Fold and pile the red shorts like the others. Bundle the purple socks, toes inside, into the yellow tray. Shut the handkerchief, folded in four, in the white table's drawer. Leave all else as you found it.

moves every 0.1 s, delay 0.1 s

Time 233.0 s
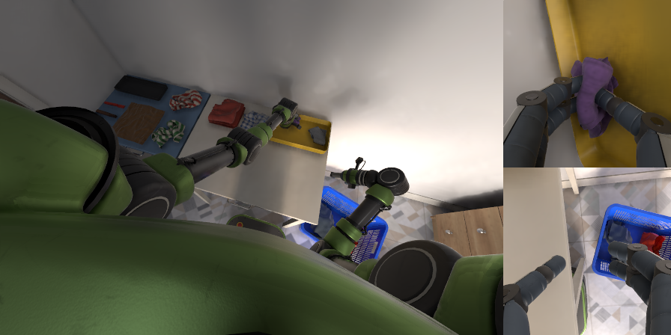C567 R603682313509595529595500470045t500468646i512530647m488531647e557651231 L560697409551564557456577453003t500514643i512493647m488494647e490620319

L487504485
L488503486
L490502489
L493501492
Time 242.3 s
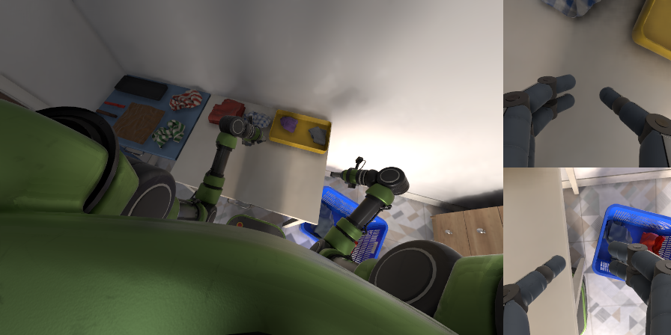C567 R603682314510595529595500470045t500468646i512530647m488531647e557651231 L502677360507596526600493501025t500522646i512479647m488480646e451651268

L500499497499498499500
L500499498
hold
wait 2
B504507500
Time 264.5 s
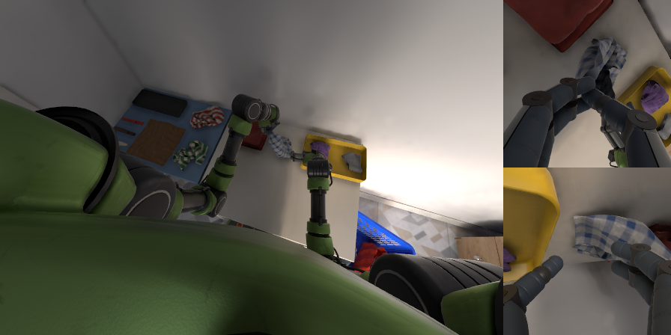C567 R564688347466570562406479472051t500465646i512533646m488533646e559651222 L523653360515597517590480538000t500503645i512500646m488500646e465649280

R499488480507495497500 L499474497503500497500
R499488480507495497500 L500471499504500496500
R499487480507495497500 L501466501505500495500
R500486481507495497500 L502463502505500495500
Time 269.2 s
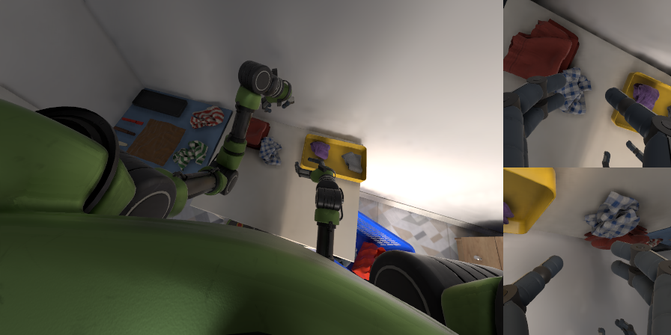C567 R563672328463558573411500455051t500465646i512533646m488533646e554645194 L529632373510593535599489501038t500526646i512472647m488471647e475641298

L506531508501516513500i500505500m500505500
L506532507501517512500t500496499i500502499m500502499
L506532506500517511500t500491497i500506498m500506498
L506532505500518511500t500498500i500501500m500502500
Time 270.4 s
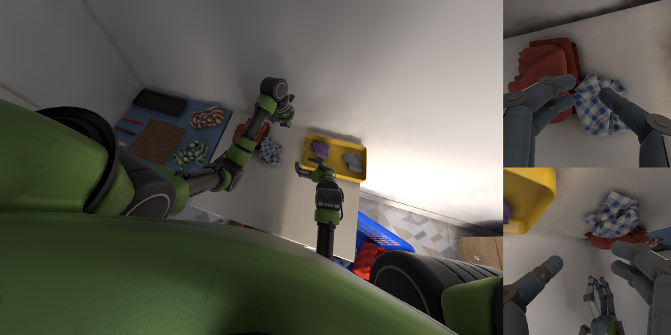C567 R563672327463558573411500455051t500465646i512533646m488533646e554645194 L535663377497594533581522445024t500521645i512480647m488480646e480639301

L507531492496520505500
L507531491496520505500
L506531489495520504500
L506531487495520503500
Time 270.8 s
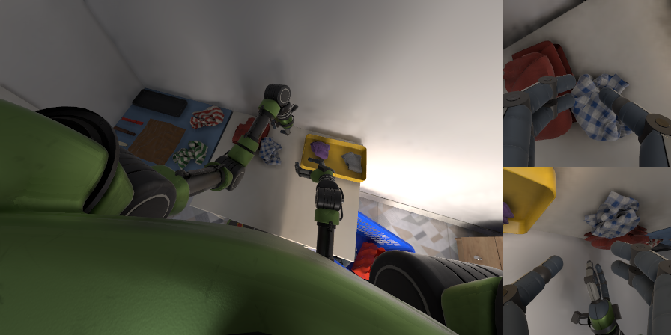C567 R563672327463558573411500455051t500465646i512533646m488533646e554645194 L538672376498595531568524430025t500521645i512480647m488480646e481638301

L505530486495520503500
L505528486495519502500
L504525486495518502500
L504523487495516501500
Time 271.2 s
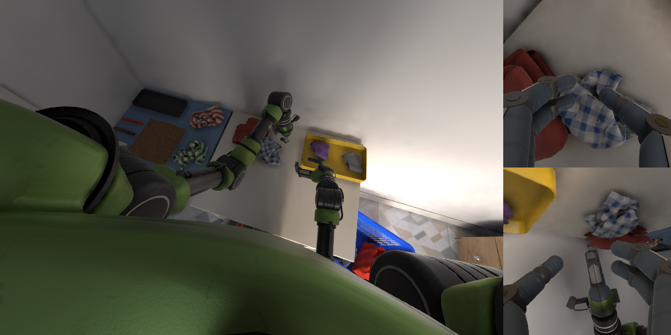C567 R563672327463558573411500455051t500465646i512533646m488533646e554645194 L540683371501597525547522415025t500521645i512480647m488480646e483637302

L503519487495513501500
L502516488495511500500
L502513490496509500500
L501510492497508500500
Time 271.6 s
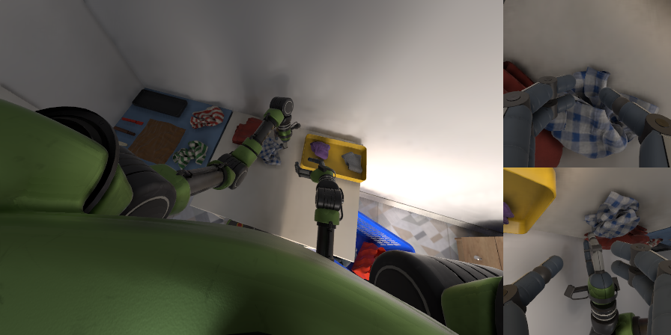C567 R563672327463558573411500455051t500465646i512533646m488533646e554645194 L541690367503598520533518407025t500521645i512480647m488480646e484637302

L501507494
L500504496499503500500
hold
hold
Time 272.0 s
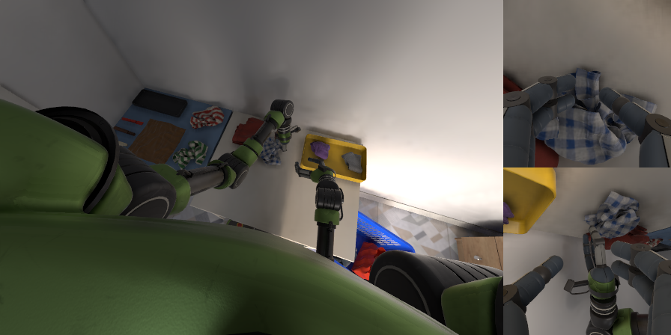C567 R563672327463558573411500455051t500465646i512533646m488533646e554645194 L542693365504598517526515405025t500521645i512480647m488480646e484636302

hold
hold
L499503499
L499507499
L498512499
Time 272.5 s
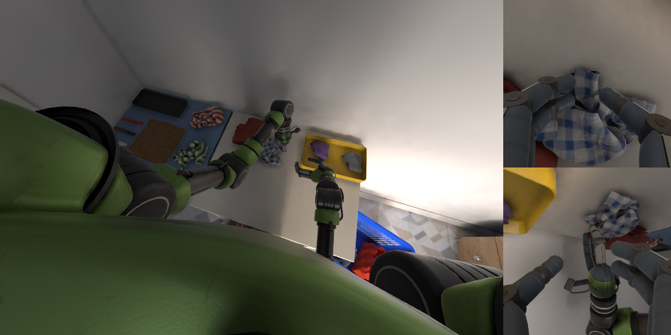C567 R563672327463558573411500455051t500465646i512533646m488533646e554645194 L542694365504599517526515405025t500521645i512480647m488480646e484636303

L498515499
L498517499499500500500
L498518499
L499516499
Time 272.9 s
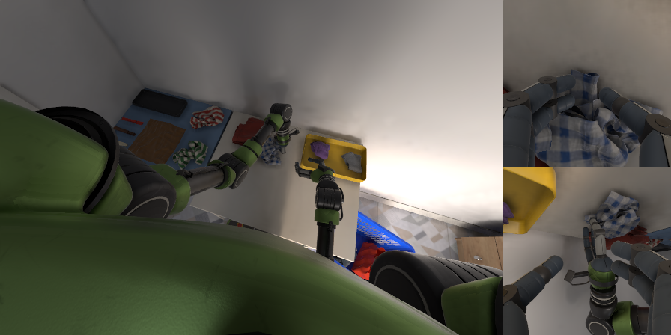C567 R563672327463558573411500455051t500465646i512533646m488533646e554645194 L541699365504599516526514404025t500521645i512480647m488480646e484636303

L499514499
L499509499
hold
hold
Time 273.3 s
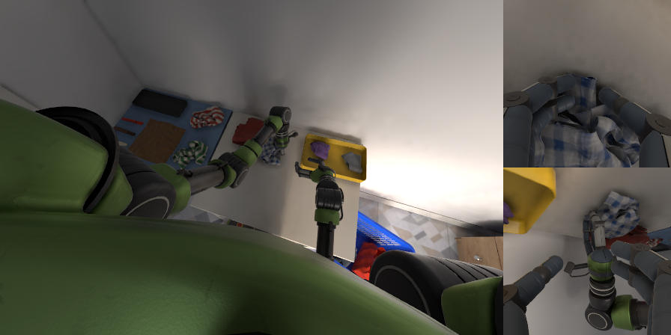C567 R563672327463558573411500455051t500465646i512533646m488533646e554645194 L541703365504599516526514404024t500521645i512480647m488480646e484636303

hold
Lt500501501
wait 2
Lt500496501i500506500m500504501
Lm500504500
Lt500495500i500506500m500505500
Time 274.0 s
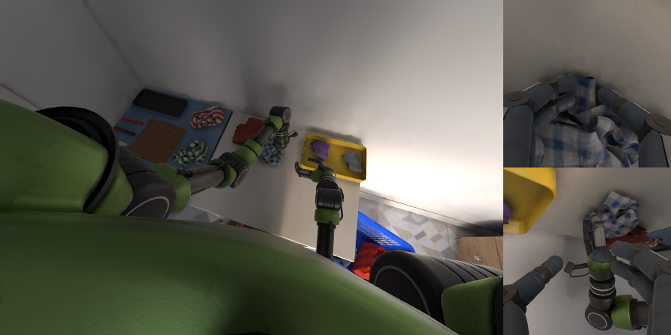C567 R563672328463558573411500455051t500465646i512533646m488533646e554645194 L541703365505599515526514404021t500520646i512482647m488481647e485636304

Lt500495500i500506500m500506500
Lt500495500i500506500m500505500
Lt500495500i500506500m500505500
Lt500495500i500506499m500506499
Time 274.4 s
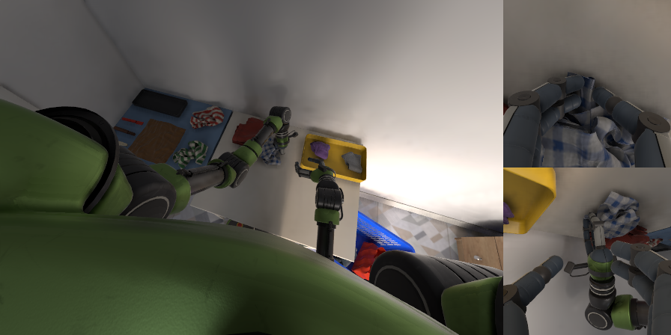C567 R563672328463558573411500455051t500465646i512533646m488533646e554645194 L541703365505599515526514404008t500513645i512489647m488487647e484636304

Lt500496501i500506500m500506500
Lt500496500i500506500m500505500
Lt500496500i500505500m500505500
Lt500495500i500506500m500506500
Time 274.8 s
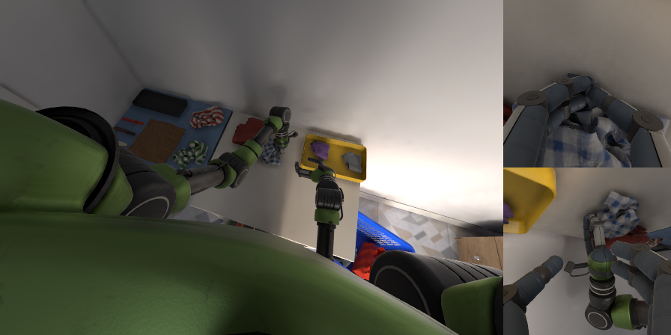C567 R563672328463558573411500455051t500465646i512533646m488533646e554645194 L541703365504599515526514404000t500509646i512495647m488493647e484636303

Lt500495500i500505499m500506500
Lt500494497i500507497m500505498
Lt500481490i500517491m500515492
Lt500471481i500525485m500524486
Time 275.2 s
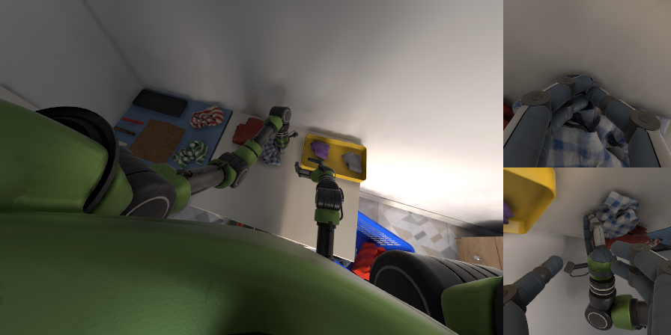C567 R563672328463558573411500455051t500465646i512533646m488533646e554645194 L541703365505599515526514404000t500508646i512496648m488495648e485636304

Lt500468479i500528483m500526484
Li500527484m500525485
Lt500470481
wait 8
L500497500500500499500
L501495500501499498500
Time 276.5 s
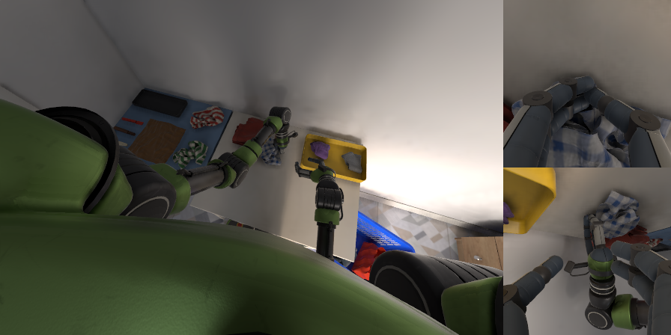C567 R563672328463558573411500455051t500465646i512533646m488533646e554645194 L541703365504599516526514404000t500506645i512498647m488496647e484636303

L502490500502499497500
L502487499502498497500
L503485499502498497500
L503484499502498497500
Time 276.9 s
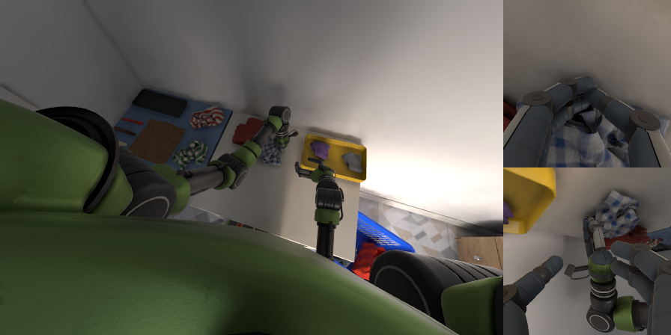C567 R563672327463558573411500455051t500465646i512533646m488533646e554645194 L542701365507598517527515405000t500506645i512498647m488496647e484637302

L504484500503498496500
L504484500503498496500
L503486500502498497500
L502489499502498498500
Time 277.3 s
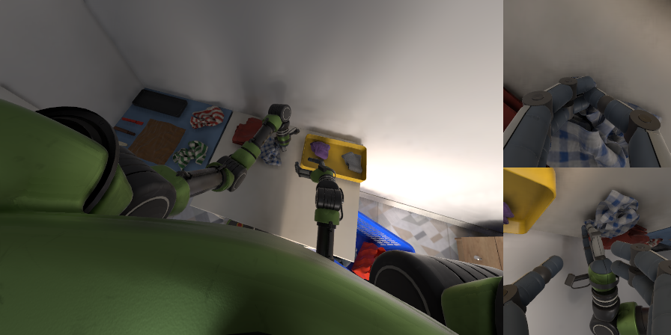C567 R563672327463558573411500455051t500465646i512533646m488533646e554645194 L543697365509598519529516406000t500505645i512498647m488496647e482638300

L501493499
L500496499501499499500
L500498500
hold
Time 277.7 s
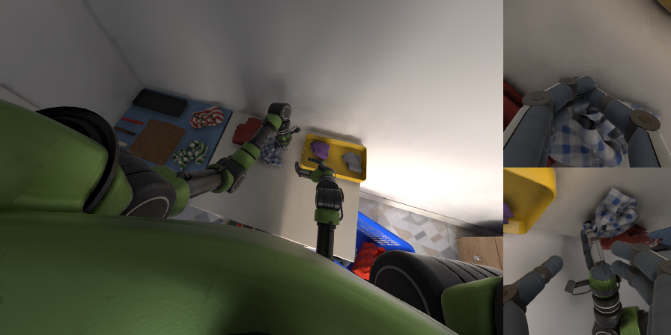C567 R563672327463558573411500455051t500465646i512533646m488533646e554645194 L544694365511597522532517407000t500505645i512498647m488496647e482639299

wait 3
L500498499500499500500
L500497499500498499500
L500496498500497499500
L500495498501496498500
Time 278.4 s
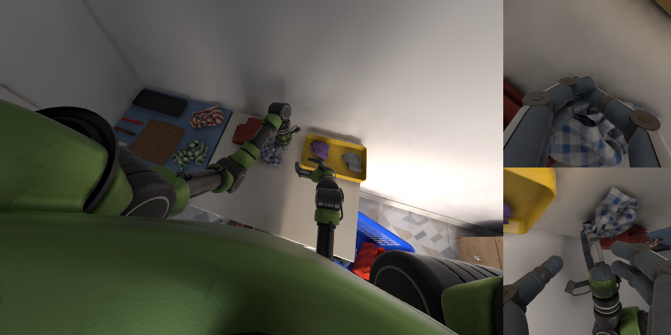C567 R563672327463558573411500455051t500465646i512533646m488533646e554645194 L544693365511597522533517407000t500505645i512498647m488496647e482639299

L500494498501495498500
L501493498501494498500
L501492498501493498500
L501491498501492497500
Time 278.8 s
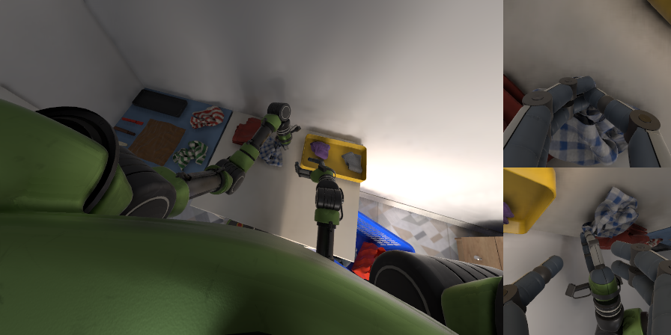C567 R563672327463558573411500455051t500465646i512533646m488533646e554645194 L544692365512597523538517409000t500505645i512498647m488496647e481640298

L501490497501492497500
L500488497500491496500
L500487496500490496500
L500486496500489496500
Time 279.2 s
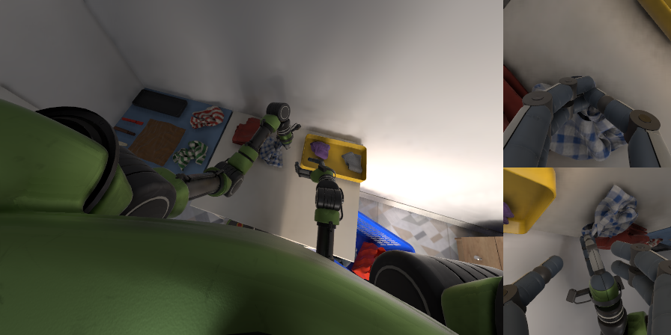C567 R563672327463558573411500455051t500465646i512533646m488533646e554645194 L545689365513596525545517412000t500505645i512498647m488496647e480641296

L500485496500488496500
L500484496500487496500
L499484496500486495500
L499483495500486495500
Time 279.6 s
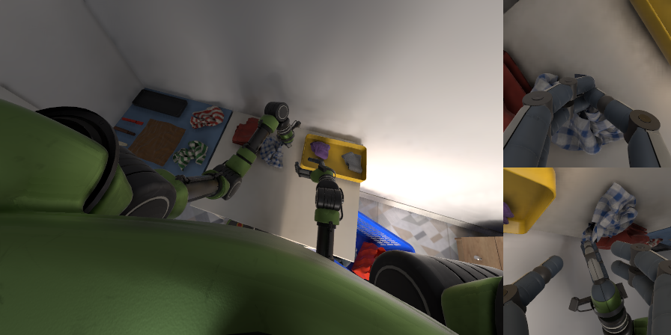C567 R563672327463558573411500455051t500465646i512533646m488533646e554645194 L545684364514595526557514419000t500505645i512498647m488497647e478642294

L498482495500487495500
L498482495500487495500
L498482495500487495500
L498481495499487495500
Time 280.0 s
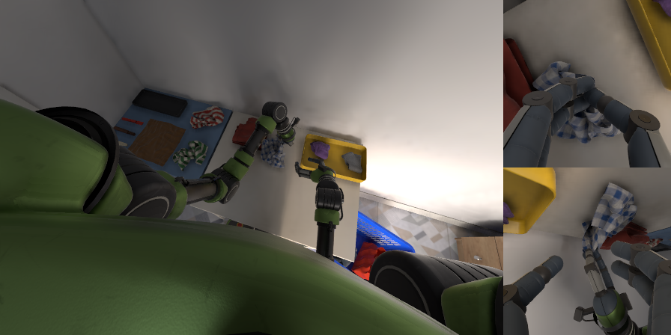C567 R563672328463558573411500454051t500465646i512533646m488533646e554645194 L545679362515595528569510429000t500505645i512498647m488497647e476644291

L498481495499487495500
L498481495499487495500
L498481495499487495500
L498481495499487495500
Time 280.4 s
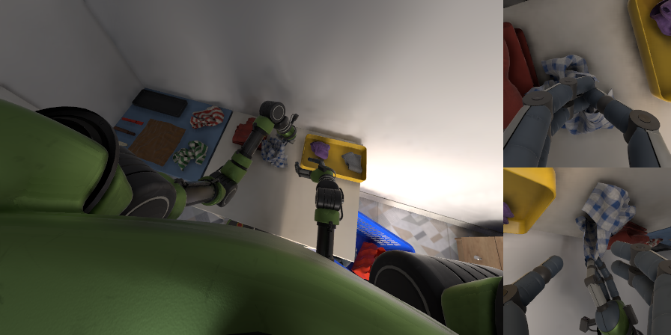C567 R563672328463558573411500455051t500465646i512533646m488533646e554645194 L544673361516594530579506439000t500505644i512498647m488497647e474645288

L498481495498487495500
L497481496498487494500
L497481497499486494500
L497481497499486494500
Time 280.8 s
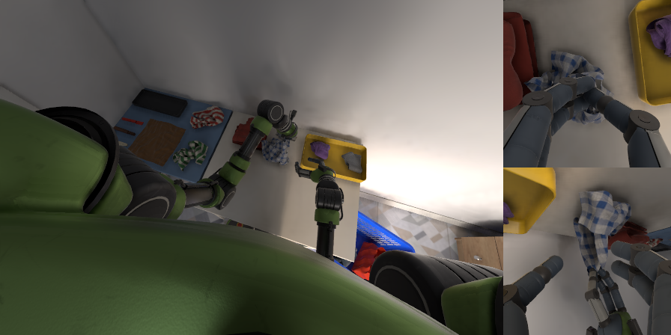C567 R563672328463558573411500455051t500465646i512533646m488533646e554645194 L544667360517594530587500451000t500505644i512498647m488497647e473646286

L497482497499486494500
L496482497499486494500
L496482497499486494500
L496481497499486494500
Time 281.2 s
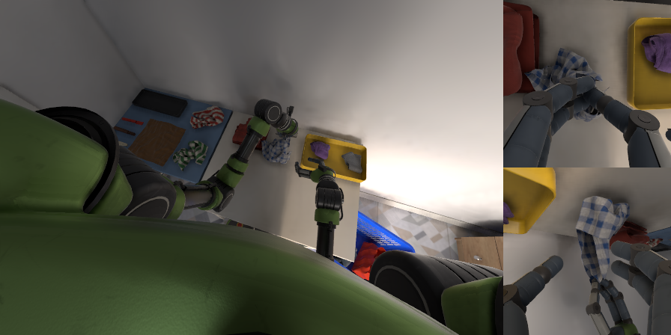C567 R563672328463558573411500455051t500465646i512533646m488533646e554645194 L543662359518593532594494465000t500505644i512498647m488497647e471647284

L496481497499486494500
L495482497499486494500
L495482497499487493500
L495481498499487493500
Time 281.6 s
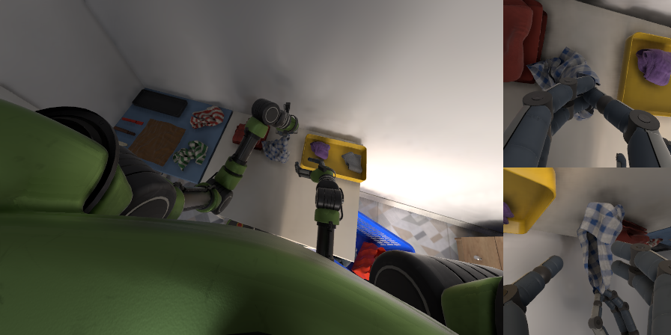C567 R563672328463558573411500455051t500465646i512533646m488533646e554645194 L542656359519592533597487480000t500505644i512498647m488497647e470648282

L495480498499487493500
L495480498499487493500
L494480497499487494500
L494480497499487493500
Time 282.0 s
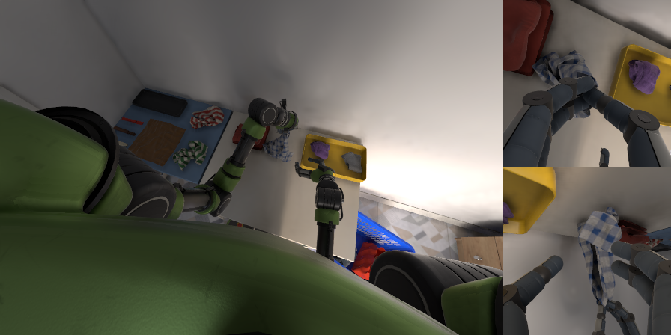C567 R563672328463558573411500455051t500465646i512533646m488533646e554645194 L541650358521591535598480494000t500505644i512498647m488497646e469648281

L494479496498488494500
L494479496498488493500
L494478496498489494500
L493478496498489494500
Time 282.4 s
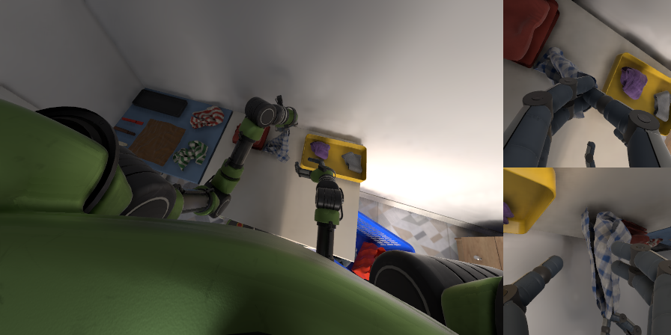C567 R563672328463558573411500455051t500465646i512533646m488533646e554645194 L539644358523590536596473508000t500504644i512498647m488497646e468649280

L493476496499489494500
L493475496499489494500
L494473497499488494500
L494472498500488494500
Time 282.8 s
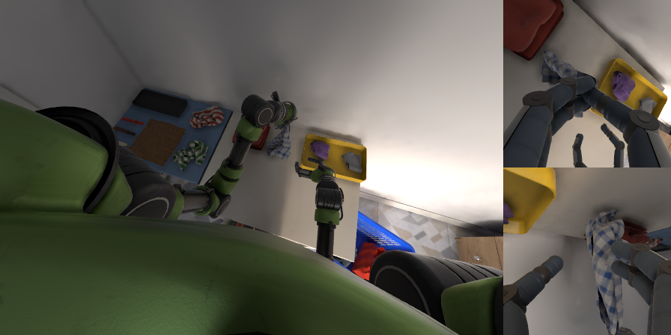C567 R563672328463558573411500455051t500465646i512533646m488533646e554645194 L537637357524589538592467519000t500504644i512498647m488497646e468649279

L495471498500488495500
L495472498501489495500
L495472498501489495500
L495474499501490495500
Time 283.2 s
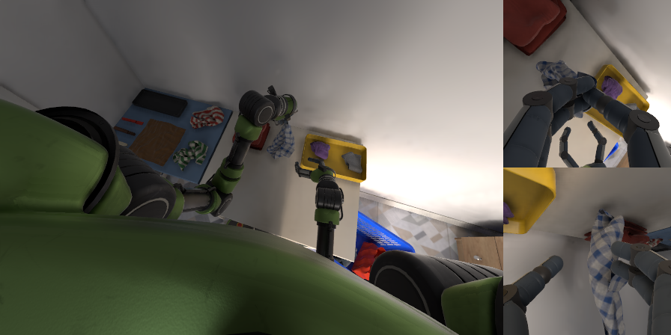C567 R563672328463558573411500455051t500465646i512533646m488533646e554645194 L535628356525588541587461531000t500504644i512498647m488497646e470648281

L495475499501490495500
L495477499500491496500
L495479498500492496500
L495481498500493496500
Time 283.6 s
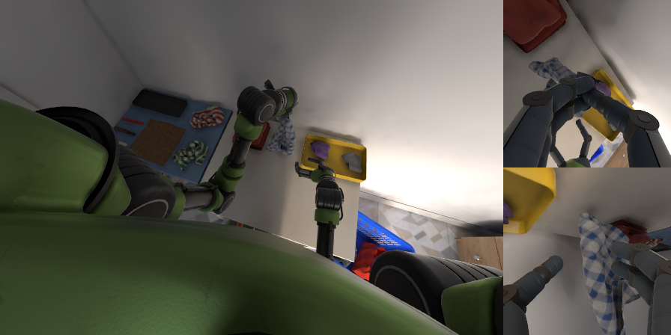C567 R563672328463558573411500455051t500465646i512533646m488533646e554645194 L534620356525586544581457540000t500504644i512498647m488497646e472647283

L496484498501493496500
L496486498501494497500
L497489498500495498500
L497491498500496498500
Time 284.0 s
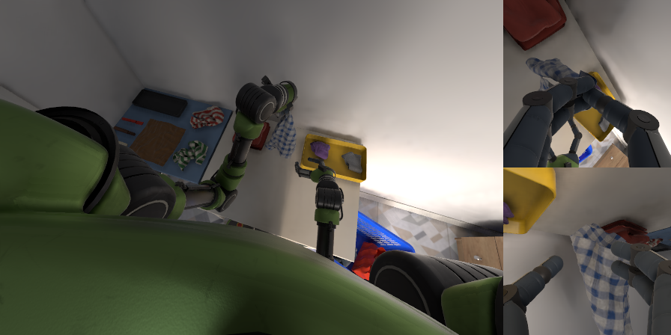C567 R563672328463558573411500455051t500465646i512533646m488533646e554645194 L533615356525585546576453546000t500504644i512498647m488497646e474646285

L498494499
L498496499
hold
hold
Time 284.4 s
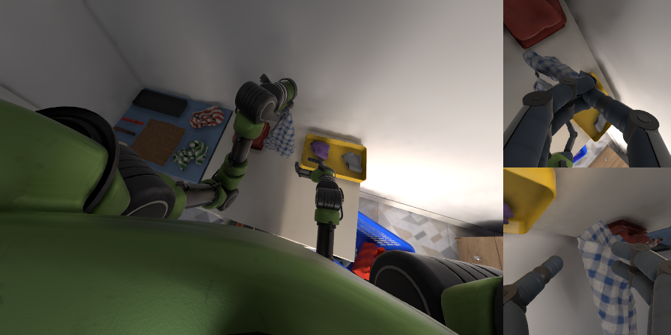C567 R563672328463558573411500455051t500465646i512533646m488533646e554645194 L532612356525585547573452548000t500504644i512498647m488497646e475646285

hold
hold
hold
hold
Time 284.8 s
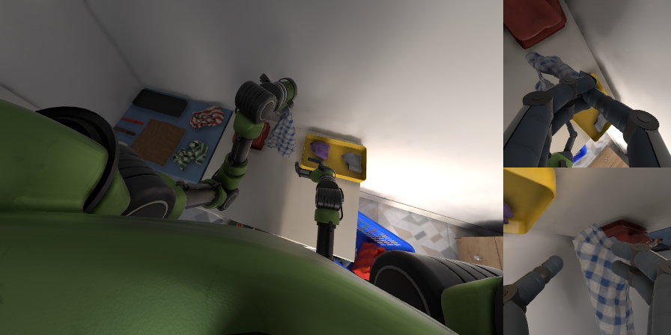C567 R563672328463558573411500455051t500465646i512533646m488533646e554645194 L532612356525585547573452548000t500504644i512498647m488497646e475646286

hold
hold
hold
hold
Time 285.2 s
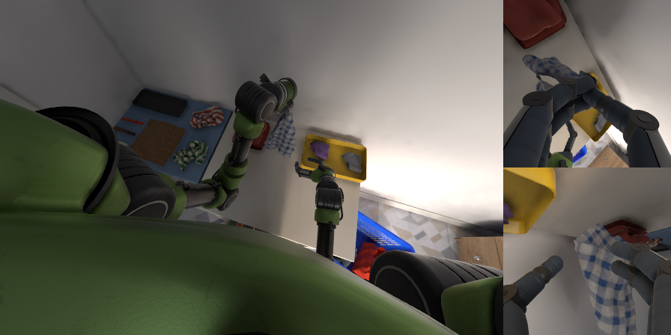C567 R563672328463558573411500455051t500465646i512533646m488533646e554645194 L532612356525585547573452548000t500504644i512498647m488497646e475646286

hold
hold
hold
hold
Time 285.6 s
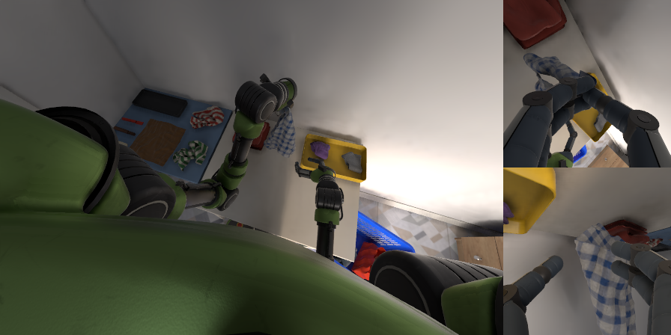C567 R563672328463558573411500455051t500465646i512533646m488533646e554645194 L532612356525585547573452548000t500504644i512498647m488497646e475646286

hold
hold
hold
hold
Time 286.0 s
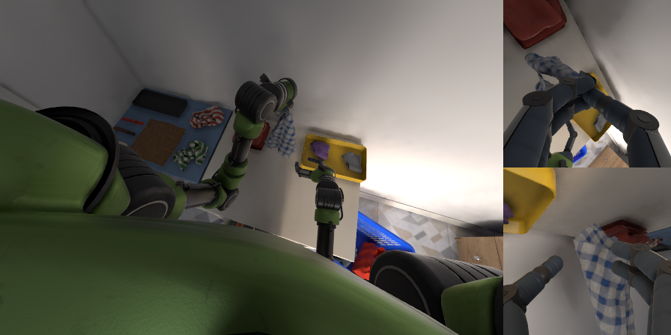C567 R563672328463558573411500455051t500465646i512533646m488533646e554645194 L532612356525585547573452548000t500504644i512498647m488497646e475646286

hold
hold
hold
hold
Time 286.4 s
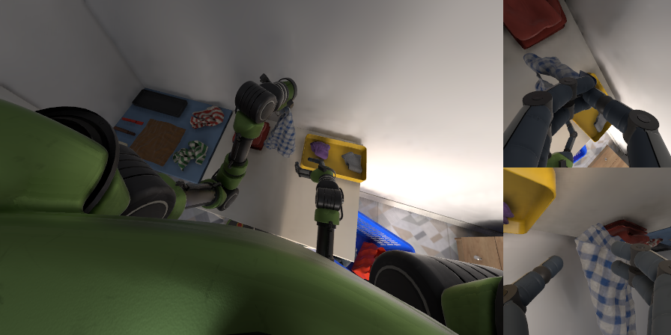C567 R563672328463558573411500455051t500465646i512533646m488533646e554645194 L532612356525585547573452548000t500504644i512498647m488497646e475646286

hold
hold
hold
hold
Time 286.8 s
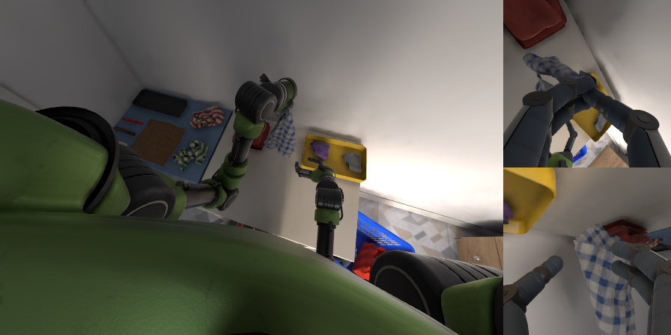C567 R563672328463558573411500455051t500465646i512533646m488533646e554645194 L532612356525585547573452548000t500504644i512498647m488497646e475646286

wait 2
L500500499500501501500
L499500499501502502500
L499500499502504504500
L499501500502506505500
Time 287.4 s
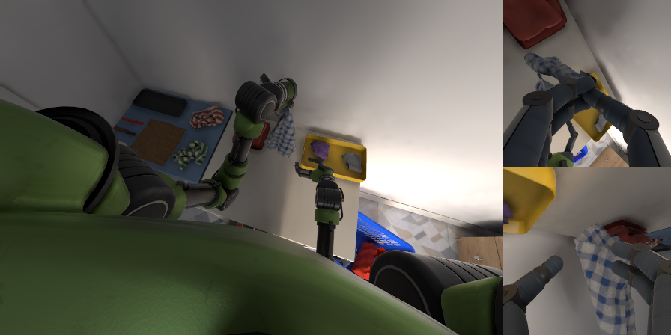C567 R563672328463558573411500455051t500465646i512533646m488533646e554645194 L532612356524585547574453547000t500504644i512498647m488497646e475646286

L499501500503509507500
L499501500503510508500
L499501500504512509500
L499500500504513509500
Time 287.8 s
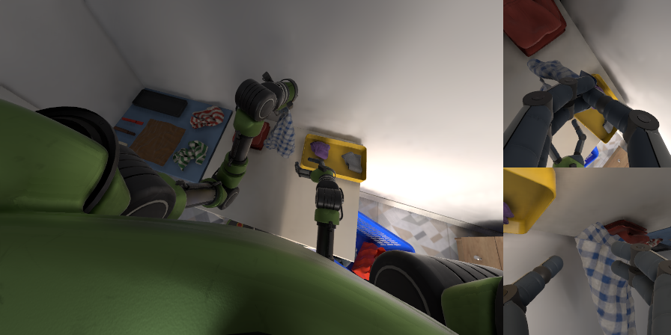C567 R563672328463558573411500455051t500465646i512533646m488533646e554645194 L532613356523585547580456541000t500504644i512499647m488497646e476645287

L500500501505514510500
L500500501505514510500
L501500501505514509500
L500499501505514509500
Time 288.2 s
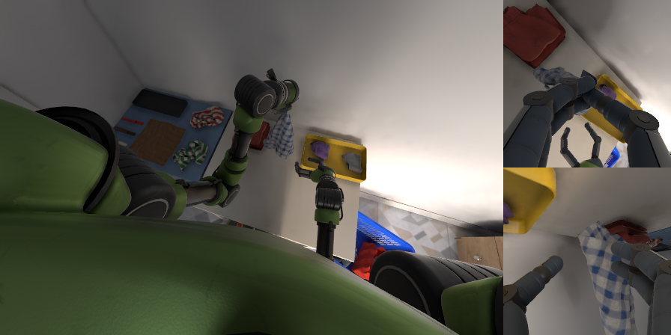C567 R563672328463558573411500455051t500465646i512533646m488533646e554645194 L532613357520585548590464525000t500504644i512499647m488497647e476645289

L500498501506515508500
L501497501506515508500
L501497501506515508500
L502497501507515508500
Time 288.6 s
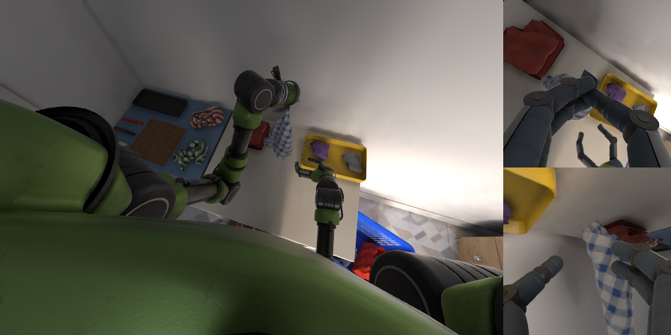C567 R563672328463558573411500455051t500465646i512533646m488533646e554645194 L532613357520584550596472509000t500504644i512499647m488497647e477644291

L502497501507516507500
L502497501507516507500
L502496501507516507500
L503496500507516506500
